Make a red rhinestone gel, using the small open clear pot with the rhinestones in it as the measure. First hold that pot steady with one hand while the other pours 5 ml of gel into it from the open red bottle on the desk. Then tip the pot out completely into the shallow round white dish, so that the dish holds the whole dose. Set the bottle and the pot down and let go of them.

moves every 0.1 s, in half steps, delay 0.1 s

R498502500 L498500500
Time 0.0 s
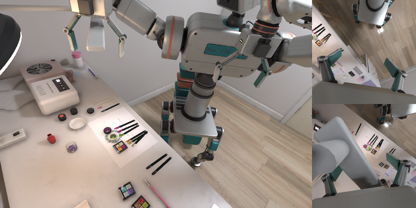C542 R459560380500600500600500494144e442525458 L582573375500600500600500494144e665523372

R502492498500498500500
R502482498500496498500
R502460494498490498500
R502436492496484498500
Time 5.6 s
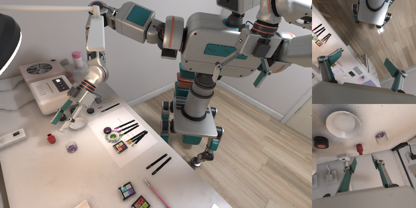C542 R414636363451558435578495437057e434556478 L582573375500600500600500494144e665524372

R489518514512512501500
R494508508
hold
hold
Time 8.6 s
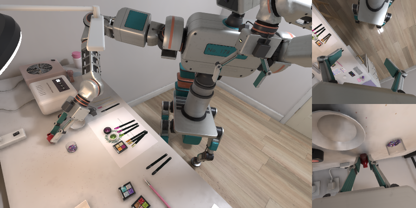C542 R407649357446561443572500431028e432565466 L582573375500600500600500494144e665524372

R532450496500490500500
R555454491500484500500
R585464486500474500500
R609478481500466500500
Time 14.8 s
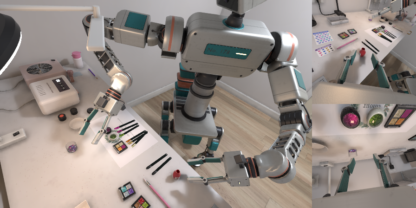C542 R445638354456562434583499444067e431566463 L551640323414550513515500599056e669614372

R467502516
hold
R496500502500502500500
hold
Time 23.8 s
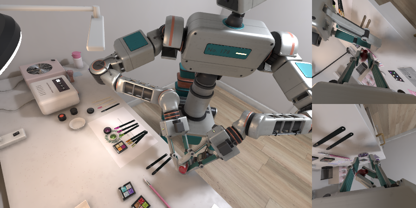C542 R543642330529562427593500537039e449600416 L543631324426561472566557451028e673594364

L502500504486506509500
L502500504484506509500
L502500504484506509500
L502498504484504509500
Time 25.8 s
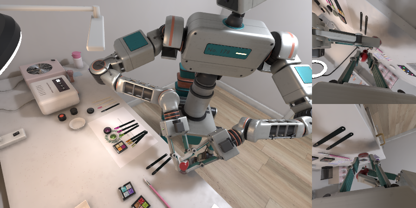C542 R543642330529562427593500537039e449600416 L544631325416541466553552433028e681606369

hold
hold
hold
hold
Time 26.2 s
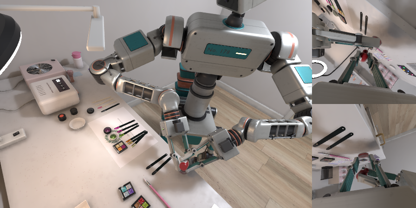C542 R543642330529562427593500537039e449600416 L544631325416541466553552433028e681606369

hold
hold
hold
hold
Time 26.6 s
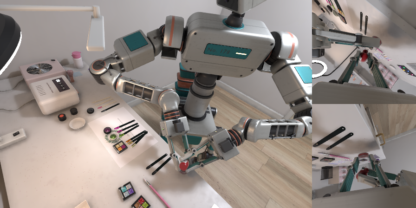C542 R543642330529562427593500537039e449600416 L544631325416541466553552433028e681606369

hold
hold
hold
hold
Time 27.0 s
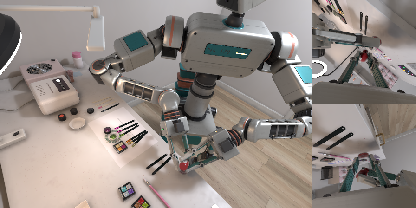C542 R543642330529562427593500537039e449600416 L544631325416541466553552433028e681606369

hold
hold
hold
hold
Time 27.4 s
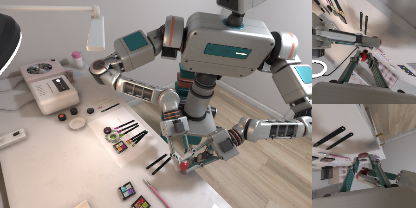C542 R543642330529562427593500537039e449600416 L544631325416541466553552433028e681606369

hold
hold
hold
hold
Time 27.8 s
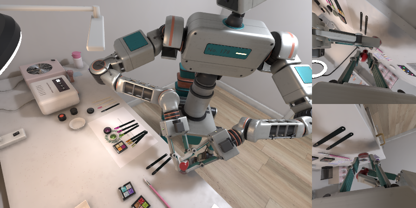C542 R543642330529562427593500537039e449600416 L544631325416541466553552433028e681606369

hold
hold
hold
hold
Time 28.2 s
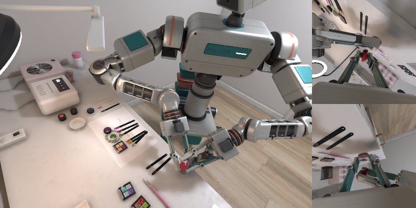C542 R543642330529562427593500537039e449600416 L544631325416541466553552433028e681606369

hold
hold
hold
hold
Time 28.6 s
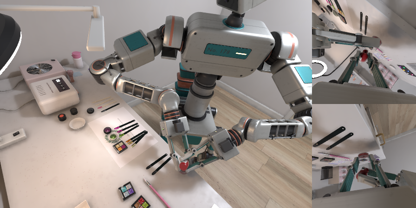C542 R543642330529562427593500537039e449600416 L544631325416541466553552433028e681606369

L500500500504498498500
L498500498508498494500
L498500496516496491500
L496500494523494485500
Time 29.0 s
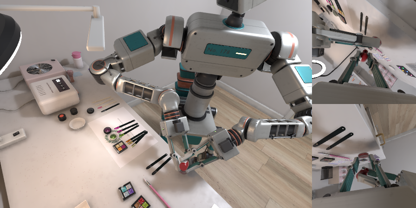C542 R543642330529562427593500537039e449600416 L544631325417544466554553435028e680605369

L496500494533490480500
L496500492537488476500
L498498492541486476500
L498498492543486476500e447444479
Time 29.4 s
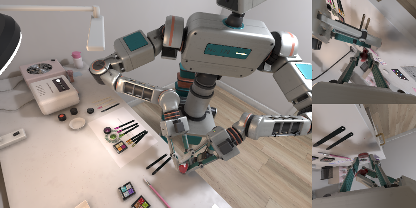C542 R543641330529562427593500537039e449600416 L543631324424558471563557448028e676597365

L498496492543484478500
L498494490541482478500
L500494490541478480500
L502494490539474482500
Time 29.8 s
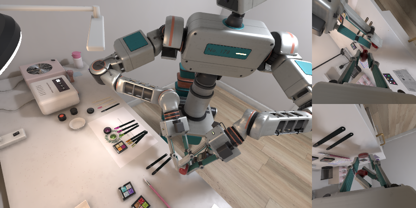C542 R543642330529562427593500537039e449600416 L543630322434573480575559468028e667588362

L504496492539470486500
L504496490537468488500
L506498492534466492500
L508498492534464494500
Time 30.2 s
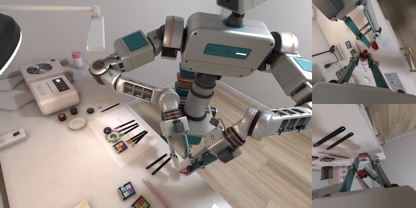C542 R543642330529562427593500537039e449600416 L544630321444582487583556494028e659582361

L510498492532462496500
R494500502 L510498492532462496500
R480498503500502500500 L510498494532462498500
R460496506500506500500 L512500495532462500500
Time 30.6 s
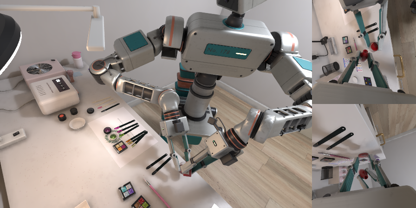C542 R543642330529562427593500537039e449600416 L545629319448585492582552522028e655580361

R434496509498510500500 L514500495532460501500
R409494512498514500500 L516500495530460503500
R389494515498516500500 L516500495530460505500
R381492518500518500500 L516500495530460507500
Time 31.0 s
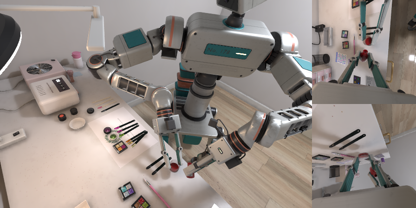C542 R532641332525561425595500532039e444597422 L548629319449586495574546549028e655580361

R375494520500520500500e452438586 L516500497532462509500
R373494522500520500500 L516500497531462511500
R368494530500520500500 L516500499531464513500
R366494536500522500500 L516502501533464516500
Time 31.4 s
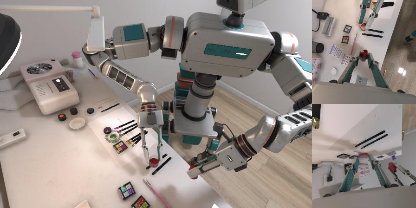C542 R512640335517561423598500522039e437588436 L550629318445583499558539572028e658583361

R362496544500522500500 L516502501533466518500
R362496548500524500500 L514502503535470520500e530550509
R359498553500524500500 L512504501535472522500
R363498558500524500500 L508506504535476526500
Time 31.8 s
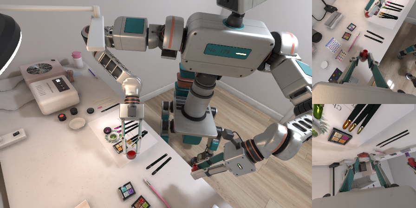C542 R489639342507561421600500509039e432576453 L553630318437577503539528588028e663589362

R365500566500524500500 L496512508535478528500
R368500572500524502500 L479520513535480530500
R370502576502524502500e516430587 L457532518535482530500
R374502578502524500500 L443542521535484530500
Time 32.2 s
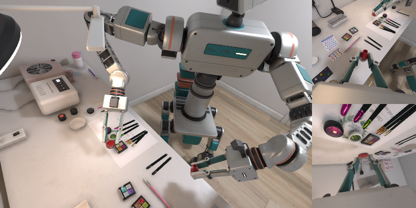C542 R467639353496561421600500495039e432562468 L552632320425565509524515596028e666599365

R378502580500522500500 L441552521529486527500
R386504585500522500500 L449558518521490521500
R396506587500522500500 L463560512513492515500
R402506587500522500500 L480558507
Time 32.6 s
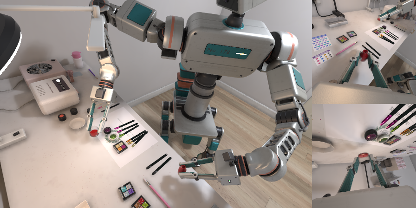C542 R447639366487561422599500483039e436552482 L543640323416552513516502599028e661610370

R406506588500520500500 L490550502
R410506588500518500500 L498540502
R418506582500516500500 L498526500500500500500
R427506573502516500500 L500516502
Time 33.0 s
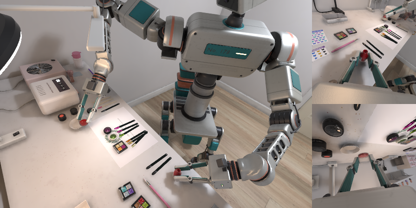C542 R432640381478561424596500472039e441548495 L541648323414550513515500599028e658615373

R445504556502512500500 L500508500
R462504538502510500500
R479502521
hold
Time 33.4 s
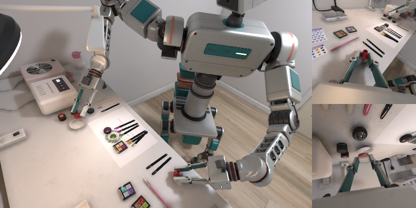C542 R423641390473562426594500466039e445547503 L541650323414550513515500599028e658616374

L500500500
R500500500
hold
hold
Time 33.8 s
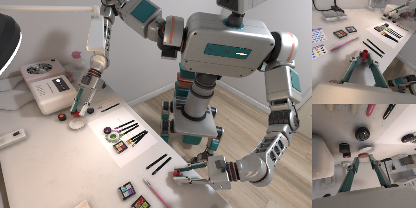C542 R422641390472562426594500465039e445547503 L541650323414550513515500599028e657616374

hold
hold
R500500500502496502500 L500500500500500500528
R498498500506494502500
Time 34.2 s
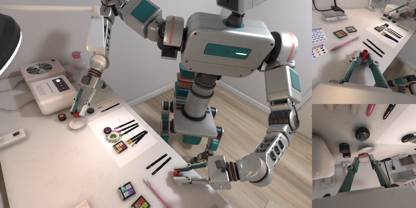C542 R422641390472562426594500465039e445547503 L541650323414550513515500599028e657616374

R496496500516490505500
R494496500524486507500
R494494500530480509500 L504496498
R494494500531476511500 L508492498
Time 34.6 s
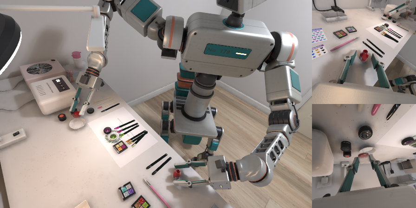C542 R421640390475567431596506471039e445540499 L541650323414550513515500599056e657616374

R492492498533472512500 L516482497
R492492496533470514500 L526470497
R490494494533468516500 L536458496
R492496494531466515500 L546446494
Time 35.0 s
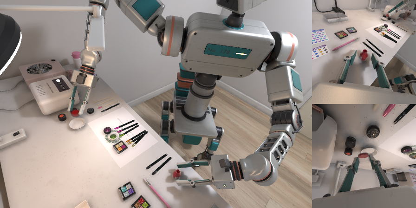C542 R420639390480578441598517488039e446524483 L543646323414550513515500599056e660615373

R490494494529464517500 L548444494
R492496494525462517500 L546446494
R492496492523460517500 L536458496
R492496492519458519500 L524470497
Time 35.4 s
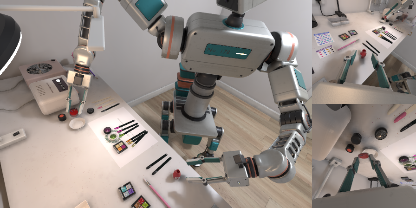C542 R419638389483585450596526512039e450514466 L551638322414550512514500599056e668613371

R492496492519458519500 L514484499
R492498492517456519500
R492498490515456519500
R492498490513456519500
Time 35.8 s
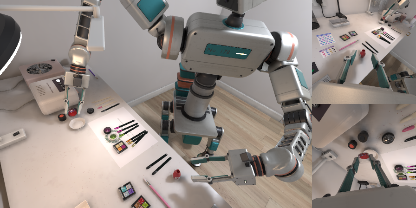C542 R418638387485589456586533538039e452510457 L554635322414550513515500599056e671611371

R492498490513456521500 L500500498
R494498490511456521500
R494498490509456520500
R496498490507456520500 L500500500
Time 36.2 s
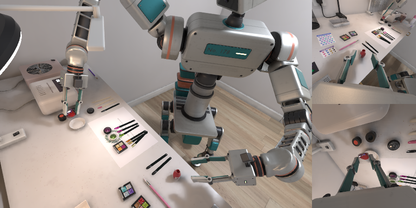C542 R416638385486590459570539561039e453510453 L554635322414550513515500599056e671611371

R498500490505456522500
R501500488505456522500
R501500488503456522500
R501498488503456522500
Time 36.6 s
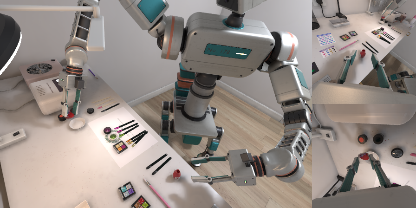C542 R416637384486590458547543577039e453510453 L554635322414550513515500599056e671611371

R500498490503456524500
R502500490501456524500
R504502490499458526500
R504504490495460528500 L500500500
